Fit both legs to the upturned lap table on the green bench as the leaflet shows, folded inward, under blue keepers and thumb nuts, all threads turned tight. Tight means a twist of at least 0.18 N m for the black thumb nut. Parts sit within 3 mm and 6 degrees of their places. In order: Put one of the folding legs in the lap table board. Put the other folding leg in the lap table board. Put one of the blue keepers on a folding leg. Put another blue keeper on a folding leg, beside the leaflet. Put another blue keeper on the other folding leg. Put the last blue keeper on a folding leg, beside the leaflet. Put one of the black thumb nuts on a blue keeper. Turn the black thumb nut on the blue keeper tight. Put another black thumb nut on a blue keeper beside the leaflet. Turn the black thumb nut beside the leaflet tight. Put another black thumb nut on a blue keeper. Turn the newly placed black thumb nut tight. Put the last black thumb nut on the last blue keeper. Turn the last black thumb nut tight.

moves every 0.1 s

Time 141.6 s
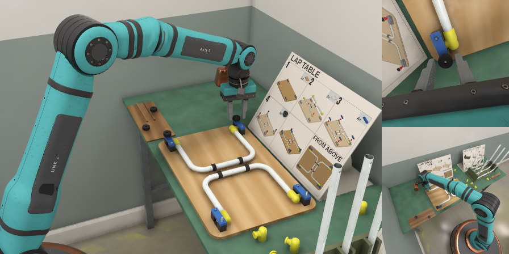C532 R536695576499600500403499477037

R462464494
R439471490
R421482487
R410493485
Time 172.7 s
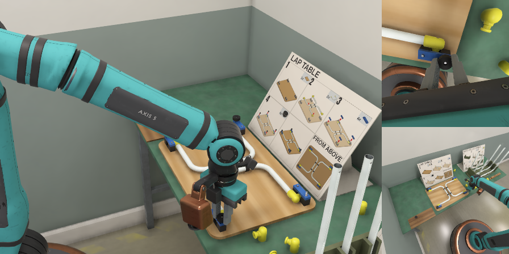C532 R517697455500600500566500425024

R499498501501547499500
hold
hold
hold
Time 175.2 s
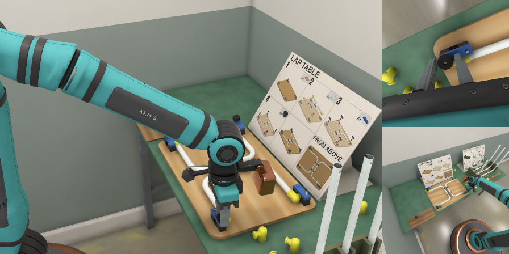C532 R517697455500600500479500598034

R499499500500418500500
R499499500500418500500
R499499500500419500500
R499499500500419500500
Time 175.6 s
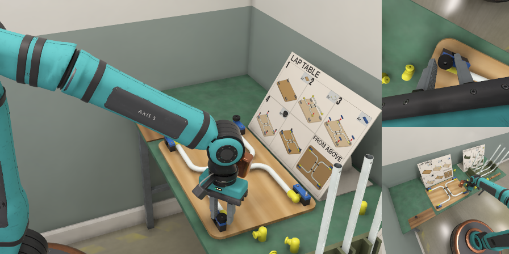C532 R517697455500600500408500540034

R499499500500419501500
R499499500500419501500
R499499500500419501500
R499499500500420500500
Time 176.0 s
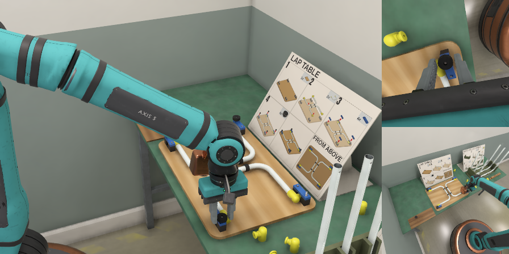C532 R517697455500600500409500459034

R499498500500437500500
R499498500500460500467
R499499500499498500500
R500499500500533500500
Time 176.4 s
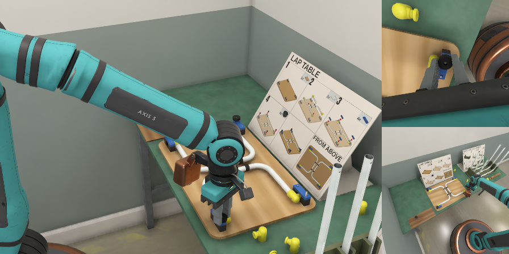C532 R517697455500600500431500428025

R499499500500559500500
R499499500500572500500
R499499500500577500500
R500499500500579500500
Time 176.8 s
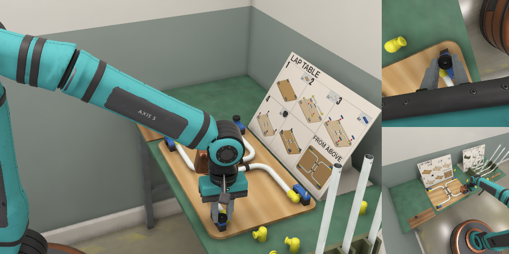C532 R517697455500600500400500490025

R500499500500580500500
R500499500500580500500
R500499500500580499500
R500499500500580499500
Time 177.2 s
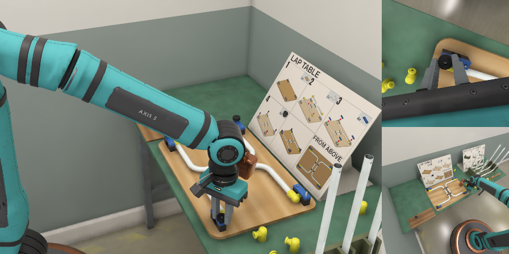C532 R517697455499600500425500566025

R500499500500580499500
R500499500500580499500
R500499500500580499500
R500499500500580499500
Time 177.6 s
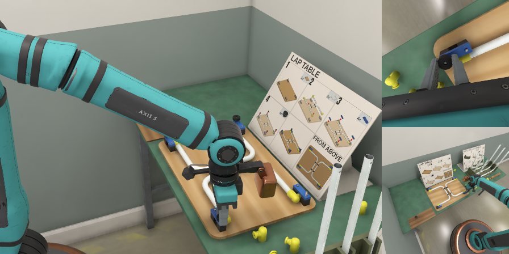C532 R517697455499600500498500600025

R500499500500580499500
R500499500500580499500
R500499500500580499500
R500499500500580499500
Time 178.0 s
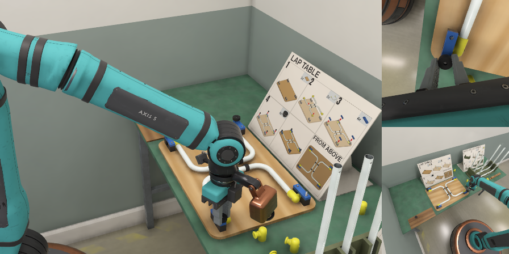C532 R517697455499600501572500570025

R500499500500580499500
R500499500500580499500
R500499500500580499500
R500499500500580500500
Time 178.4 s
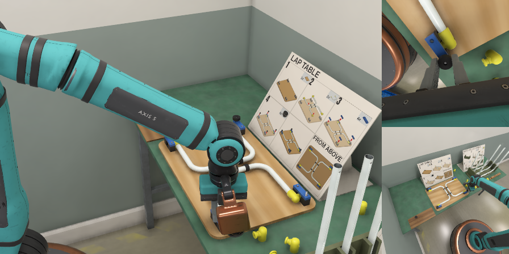C532 R517697455500600501600500495025

R500499500500580500500
R500499500500570500500
R499499500500479500500
hold
